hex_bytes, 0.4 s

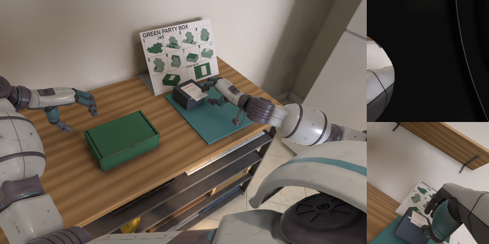R 170 664 837, -45 72 53, -47 -70 54, 30, tips 22 33 153, 30 83 154, 6 83 155. L -286 594 573, 29 94 20, -75 35 -57, 72, tips 21 -12 153, 29 -104 154, 6 -104 154. Base. Camera 1650, 7 71 70, 100 -9 0

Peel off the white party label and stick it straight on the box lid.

80C81F928800800800D117FE8318008007D77FD8007BE8008008008007FC7FC80B64E800800800800800800800800800800800800
